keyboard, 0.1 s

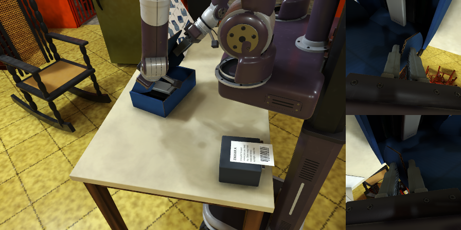R -28 476 931, -75 65 -8, -31 -45 -84, 21. L -137 477 755, -24 65 73, -64 45 -62, 18. Base. Camera 634, -7 66 75, 99 11 0

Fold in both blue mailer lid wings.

R> d3 f6 s2 q1 j1 x3 L> d3 f6 s2 i1 e1 x2
